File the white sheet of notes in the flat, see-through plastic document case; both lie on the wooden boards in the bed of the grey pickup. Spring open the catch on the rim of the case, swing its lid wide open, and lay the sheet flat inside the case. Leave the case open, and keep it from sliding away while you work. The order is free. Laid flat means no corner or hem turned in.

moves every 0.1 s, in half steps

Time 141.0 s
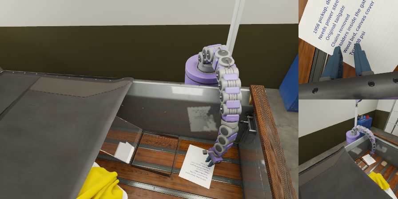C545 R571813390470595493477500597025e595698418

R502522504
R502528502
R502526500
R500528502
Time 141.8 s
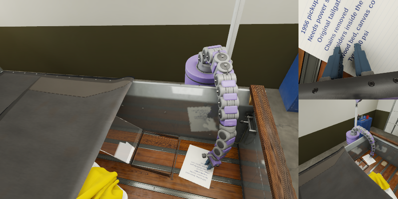C545 R571826390470595493477500597025e595711420

hold
R500502502500500500497
hold
hold
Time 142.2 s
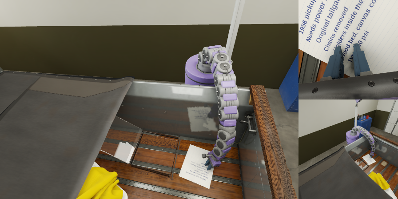C545 R571826390470595493477500597022e594711420

hold
hold
R500500502500500502495
hold
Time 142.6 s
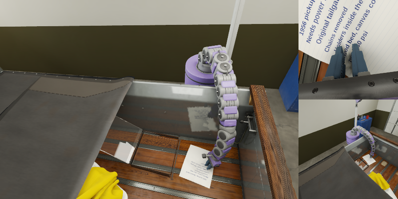C545 R571826390470595493477500597018e595712420

R502502504500500500495
hold
R500500504500500500496
hold
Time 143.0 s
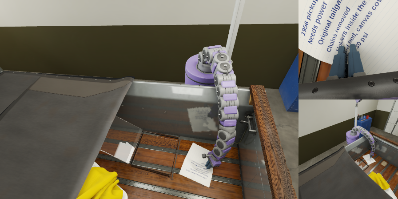C545 R571826390470595493477500597009e594711420

R502502502500500500497
hold
R500500504500500500497
hold
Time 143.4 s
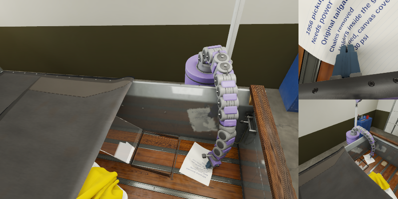C545 R571826390470595493477500597002e594711420

hold
hold
R500488504
R498466504500500502505
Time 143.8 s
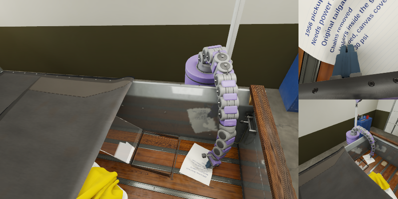C545 R571825391470595493477500597002e594710420

R492440503
R484424507
R475416514
R471412516
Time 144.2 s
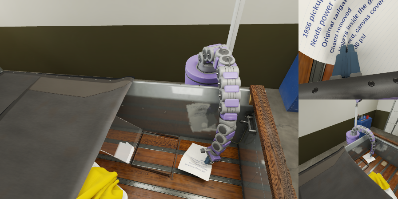C545 R567809392470595492476501597002e593695419

R465410518
R459408517
R448418523
R440430524502498502500
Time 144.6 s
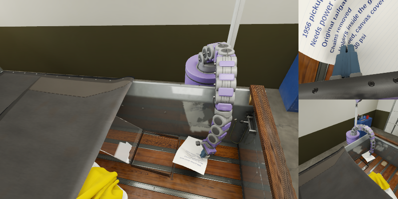C545 R559793395470595492476501597002e583677422

R432446530502496502500e433450512
R424460533500496502500e425462513
R413476539500494502500
R407488538500494504500
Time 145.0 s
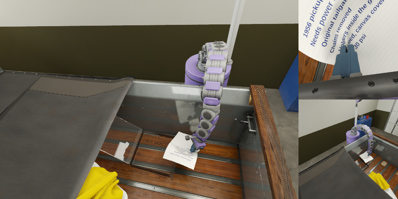C545 R540785402469595491472500596002e567668426

R405494538500494504500
R405498540500492504500
R405496542498492504500
R407496542498492504500
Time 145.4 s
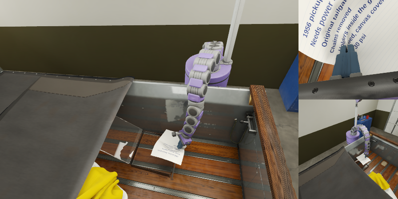C545 R521785409467594488467500594002e548667434

R405496540500492504500
R405496540500492506500
R428496531498494504500
R469498516
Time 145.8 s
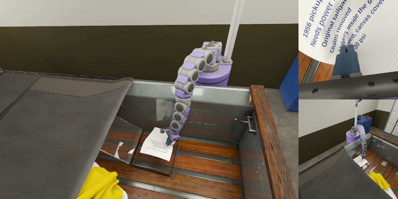C545 R502784417466593486462500593002e533669443

R496498504
hold
R504496502
hold
R504496502
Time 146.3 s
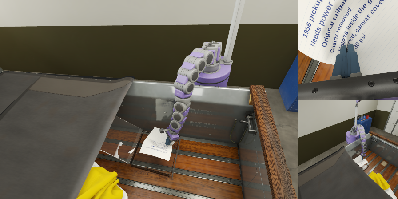C545 R501785417465593486462500592002e532669444

R506496502
hold
hold
hold
hold
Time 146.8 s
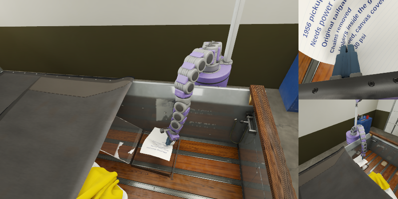C545 R501784417465593486462500592002e532669444

R498526504
R492556505
R488566507
R486562507
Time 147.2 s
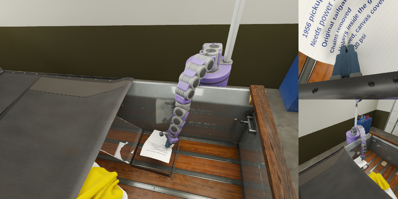C545 R499797418466593486462500593002e533678442

R490562505
R490564503
R490558503
R492552505
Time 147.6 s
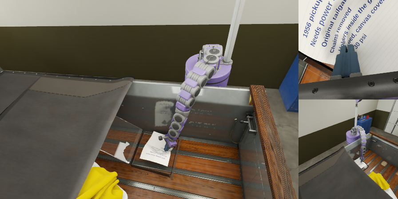C545 R497811419466593486462500593002e535693440

R496542500
R500536500
R502532502
R502530502
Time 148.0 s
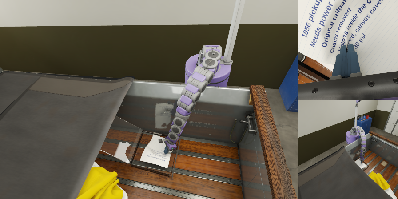C545 R497819419466593486462500592002e536703439

R500532502
R498530502500500502540
R502516500500500500540
R504502502498500500540
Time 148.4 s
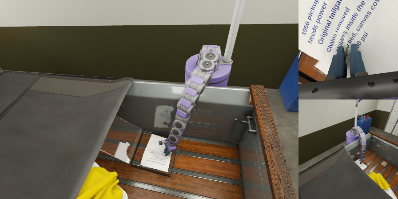C545 R497824419465593486462499593013e535709439

R502500502498500500534
hold
hold
hold
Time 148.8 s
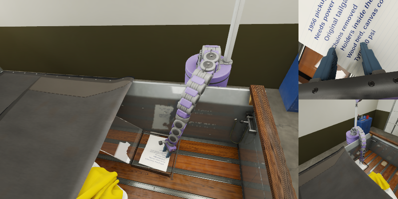C545 R497824419465593486462500593047e536709439

hold
R504498506
R507476508
R513452509
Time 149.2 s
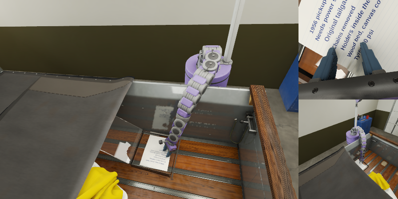C545 R497822419466593486462500593047e537708439

R520440507
R519438509
R517440509
R518442507
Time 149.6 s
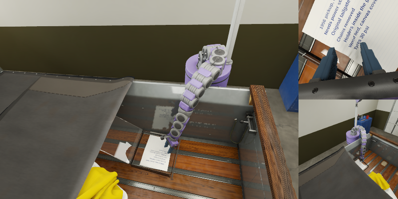C545 R501809421465593485462501593047e541695441

R511464509502500500500
hold
R502496500
hold
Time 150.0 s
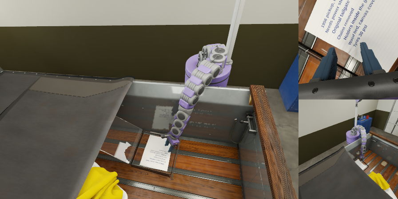C545 R502806421465593486462500592047e540691442

R506494502500502500507
R516494501498514500500
R530494500498526498509
R538494500498532498500
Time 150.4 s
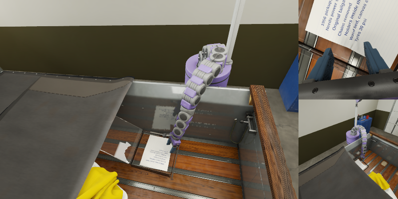C545 R506806420465593489474501597060e542690440

R536496502498534500507
R538496504498534500500
R540494503498534498506
R538492502498534498500
